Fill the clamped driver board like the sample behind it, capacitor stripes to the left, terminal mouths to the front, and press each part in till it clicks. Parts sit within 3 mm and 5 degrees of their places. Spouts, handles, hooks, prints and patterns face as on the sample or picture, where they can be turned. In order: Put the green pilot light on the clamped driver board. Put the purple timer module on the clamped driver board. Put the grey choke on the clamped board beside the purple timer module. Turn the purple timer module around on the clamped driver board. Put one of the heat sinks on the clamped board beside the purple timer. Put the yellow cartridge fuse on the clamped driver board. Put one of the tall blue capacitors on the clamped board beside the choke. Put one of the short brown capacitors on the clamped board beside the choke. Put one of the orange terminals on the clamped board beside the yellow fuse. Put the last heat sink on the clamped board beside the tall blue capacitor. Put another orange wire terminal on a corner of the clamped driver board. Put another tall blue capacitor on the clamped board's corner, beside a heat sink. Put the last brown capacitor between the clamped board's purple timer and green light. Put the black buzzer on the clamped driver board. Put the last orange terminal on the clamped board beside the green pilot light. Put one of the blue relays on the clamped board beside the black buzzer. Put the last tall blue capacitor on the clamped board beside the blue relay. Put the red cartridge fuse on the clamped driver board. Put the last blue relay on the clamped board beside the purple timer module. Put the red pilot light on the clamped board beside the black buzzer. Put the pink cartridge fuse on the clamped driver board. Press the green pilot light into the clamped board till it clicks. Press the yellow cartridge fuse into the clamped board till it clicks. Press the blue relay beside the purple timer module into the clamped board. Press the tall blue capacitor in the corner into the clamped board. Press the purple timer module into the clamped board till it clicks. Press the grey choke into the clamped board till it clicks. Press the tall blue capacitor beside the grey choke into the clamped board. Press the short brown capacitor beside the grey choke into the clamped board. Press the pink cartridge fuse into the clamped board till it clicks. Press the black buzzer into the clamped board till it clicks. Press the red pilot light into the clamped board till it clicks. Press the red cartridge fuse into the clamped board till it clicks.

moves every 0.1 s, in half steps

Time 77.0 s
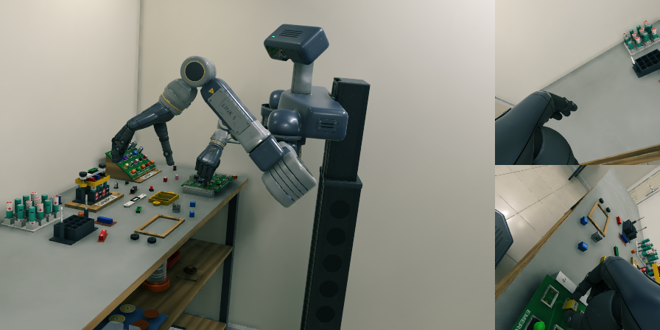C515 R475654736482598505474500403005t515532625i516560626m506544574r490540566l478539560e554637753 L450583544500600500600500496096t515512623i521394624m504394625r487393622l472396602e532582520

Rt500506500i501494500
R501498502t500501500
R498494501501502502500t501504498i501493498r500500499
R496490498t501509497i501490496m500500497r500500497l501501498
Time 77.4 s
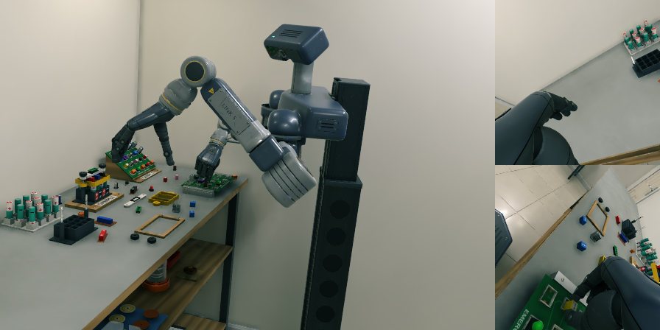C515 R475653736482598505473500404003t515533625i516557626m506544574r490540566l478539559e554637753 L450583544500600500600500496096t515512623i521394624m504394625r487393622l472396602e532582520

R496490498t501512496i501489496
R498492501m500500497r500500497l501501497
R501496502t502513496i502489496m500500497r500500497
Rm500500497r500500497l500500498
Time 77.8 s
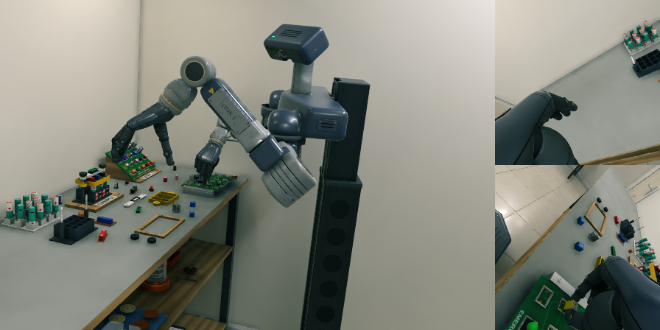C515 R474652736482598505473500404001t515534624i516557626m506544570r490540562l479540556e553636754 L450583544500600500600500496096t515512623i521394624m504394625r487393622l472396602e532582520

Ri502488496m500500497r500500497l500500498
hold
Rm500500497r500500497l500501498
R503504498498504504500
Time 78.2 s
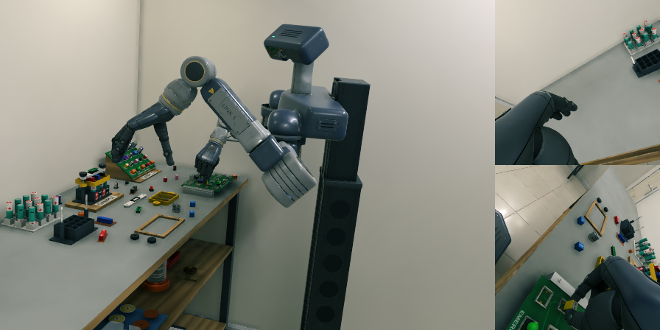C515 R474652736482598505473500404001t515534624i516557626m507544566r490540559l479541554e553636754 L450583544500600500600500496096t515512623i521394624m504394625r487393622l472396602e532582520

R503508498494508506500m500500497r500501498l500501498
R503508498
R502508499497502502500
R502508499498500501500m500501498r499501499l500501499e505500497
